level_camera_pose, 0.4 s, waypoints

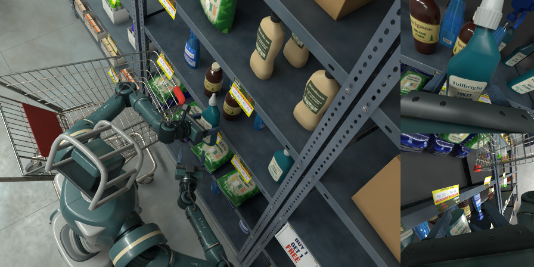R 76 1582 764, 10 9 99, -100 -1 10, 77. L 137 1465 839, 77 41 48, 60 -22 -77, 83. Base. Camera 2522, 6 88 47, 100 -7 0
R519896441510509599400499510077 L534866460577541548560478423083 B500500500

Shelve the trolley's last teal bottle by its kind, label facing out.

L556859433581527552554502416071
